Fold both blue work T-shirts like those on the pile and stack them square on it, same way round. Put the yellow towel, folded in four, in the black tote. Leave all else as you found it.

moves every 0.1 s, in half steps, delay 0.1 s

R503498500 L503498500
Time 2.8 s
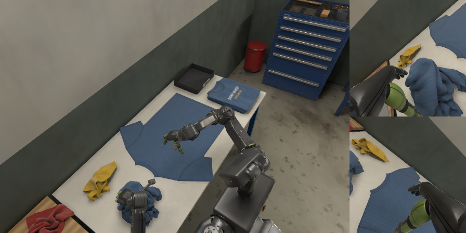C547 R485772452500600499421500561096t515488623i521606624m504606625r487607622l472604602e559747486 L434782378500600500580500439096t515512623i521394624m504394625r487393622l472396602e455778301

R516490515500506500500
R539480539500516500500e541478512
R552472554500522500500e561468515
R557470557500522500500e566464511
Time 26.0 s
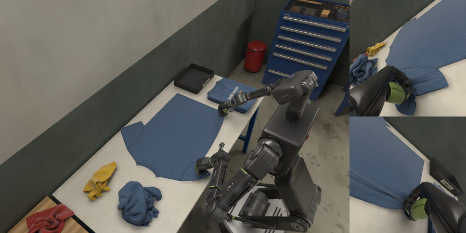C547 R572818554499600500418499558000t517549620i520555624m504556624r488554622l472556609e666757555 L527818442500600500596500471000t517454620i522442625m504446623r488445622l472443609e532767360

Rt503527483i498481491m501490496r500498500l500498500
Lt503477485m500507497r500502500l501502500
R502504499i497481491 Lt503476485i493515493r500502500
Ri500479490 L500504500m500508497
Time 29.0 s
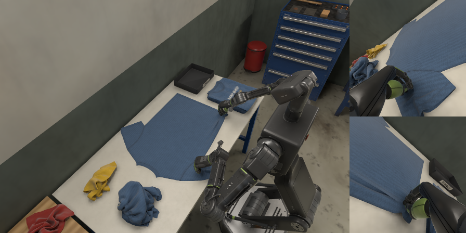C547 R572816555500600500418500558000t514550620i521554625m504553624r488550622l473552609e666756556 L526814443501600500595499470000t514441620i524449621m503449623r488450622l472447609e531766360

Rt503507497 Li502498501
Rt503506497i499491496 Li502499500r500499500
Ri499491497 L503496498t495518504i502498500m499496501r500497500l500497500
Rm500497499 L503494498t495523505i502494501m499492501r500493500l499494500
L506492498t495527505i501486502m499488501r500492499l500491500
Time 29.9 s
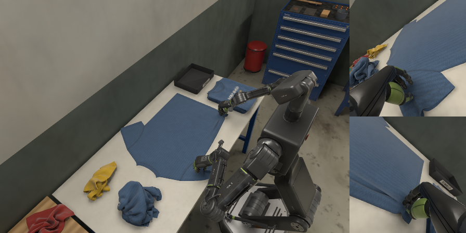C547 R572817555500600500418500558000t514549621i522554625m504553625r488550622l473552609e666756555 L526813443500600500596500470018t510470626i527436624m502437625r488439621l472436609e531766361

Rt503507497 L506494498t502504499i498497500m501496500r500494500l501494500
L506496498t502507499i499493500m501492500r500492500l500492500
L508498497i498495501
L508500497t502508500i498491501m500492501r500492500l500492500
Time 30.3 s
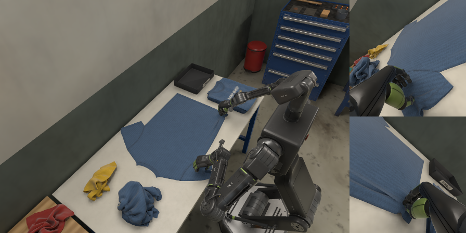C547 R572816555500600500418500558000t514550621i522554625m504553625r488549622l473551609e666757555 L527812443500600500596500471033t512477625i524430624m503429625r488429621l473427609e531766361

L508500497t501506500m500494500r500494500l500494500
L506500498t501508500i498492500m500492500r500492500l500494500
L506500498m500495500l500495500
L509500498t501508500i499493500m500493500r500492500l500492500
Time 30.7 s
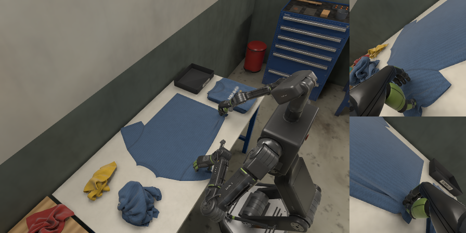C547 R572816555500600500418500558000t514550621i522554625m504553625r488549622l473551609e666757555 L528812443500600500596500471050t514485625i522421625m504421625r488421621l472419609e531767361

hold
hold
L503498498
hold
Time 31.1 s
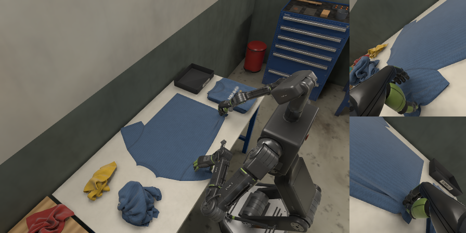C547 R572817555500600500418500558000t514550621i522554626m504553625r488549622l473551609e666757555 L529813443500600500596500471064t515493625i521414625m504414625r488413621l472411609e531767361

hold
L497502500
L496508501
L494510502
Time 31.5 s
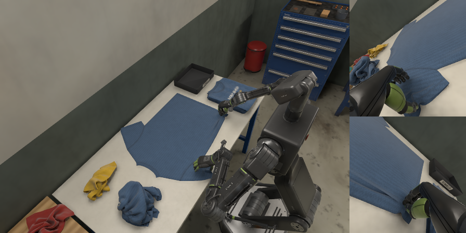C547 R572816555500600500418500558000t514550621i522554626m504553625r488549622l473551609e666756555 L529813443500600500596500471064t515493625i521414625m504414625r488413621l472411609e531767361

L495508504
L494508502498498501500
L496508501
L498504501500500500500
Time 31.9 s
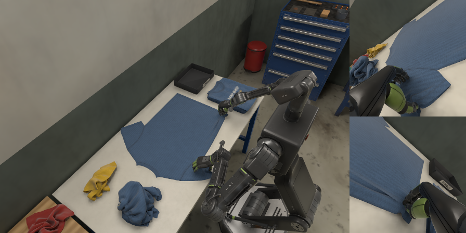C547 R572816555500600500418500558000t514550621i522554626m504553625r488549622l473551609e666756555 L528815443500600500596500471064t515493625i521414625m504414625r488413621l472411609e532768362

L500500500
hold
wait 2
L500502497
L500504497
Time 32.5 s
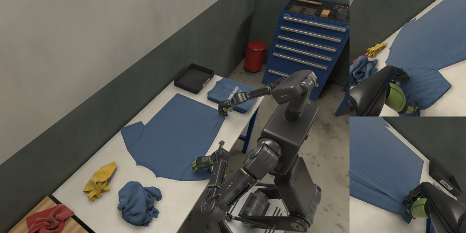C547 R572817555500600500418500558000t514550621i522554626m504553625r488549622l473551609e666756555 L527816444500600500596500471064t515493625i521414625m504414625r488413621l472411609e532768362

L502506499
L502504499
L502504499
L502506499
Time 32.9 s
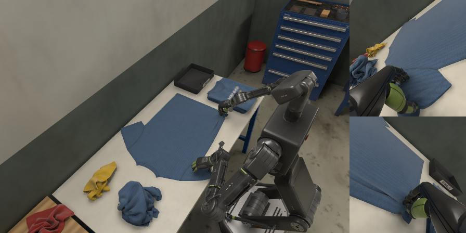C547 R572817555500600500418500558000t514550621i522554626m504553625r488549622l473551609e666757555 L527817444500600500596500471064t515493625i521414625m504414625r488413621l472411609e532769362

L502506499
Lt501499499
hold
Lm501499500
hold
Li499499500
